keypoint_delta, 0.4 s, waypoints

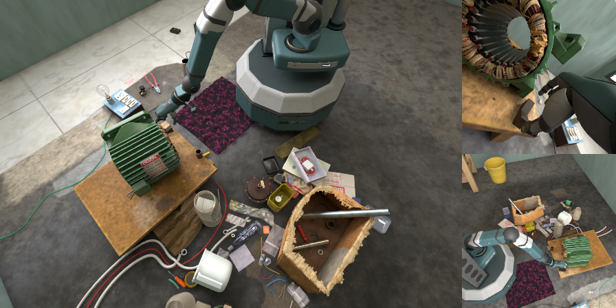R -326 834 611, -25 96 -8, -88 -26 -39, 48, tips 15 4 124, 15 90 126, 7 43 74. Camera 1015, -2 88 47, 100 3 0

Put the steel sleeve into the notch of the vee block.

R548494526436485456473472480t500512500i500488500m500500499
